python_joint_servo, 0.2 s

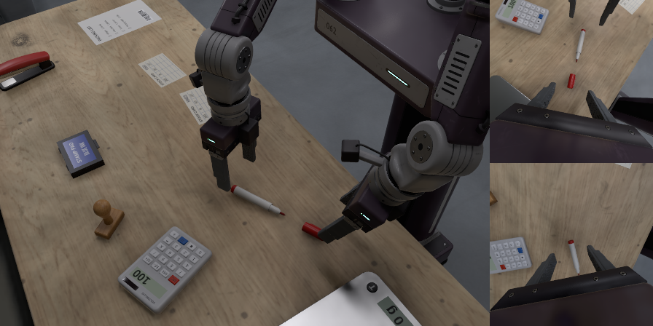R joints -29 59 57 0 63 94, 501 57 82, 0 0 -100, -91 -42 0, 72. L joints 28 35 117 44 39 -130, 412 247 86, 19 -39 -90, -90 -43 0, 72. Torso joints 743. Camera 741 563 745, -30 -58 -76, -86 51 -6
right.servo_j([-0.505, 1.036, 1.000, -0.002, 1.107, 1.640])
right.gripper.move(0.072)
left.servo_j([0.490, 0.607, 2.033, 0.774, 0.672, -2.276])
left.gripper.move(0.072)
torso.move(0.743)

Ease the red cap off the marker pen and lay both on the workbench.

right.servo_j([-0.486, 0.992, 0.955, -0.002, 1.199, 1.620])
right.gripper.move(0.082)
left.servo_j([0.533, 0.518, 2.010, 0.671, 0.773, -2.189])
left.gripper.move(0.082)
